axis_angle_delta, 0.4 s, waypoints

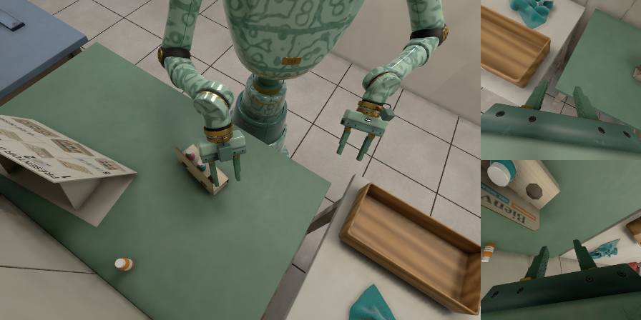R 465 -232 147, 57 10 -82, -16 99 0, 48. L 421 145 131, 65 -33 -68, -45 -89 0, 50. Base. Camera 710 -283 761, -43 14 -89, 15 99 8

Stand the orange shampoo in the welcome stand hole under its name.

right position: 0.0 0.0 0.0; rotation: 0.70 -0.64 0.31 0.1
left position: 0.0 0.0 0.0; rotation: 0.65 -0.67 0.36 0.1
base: 0.0 0.0 5.8
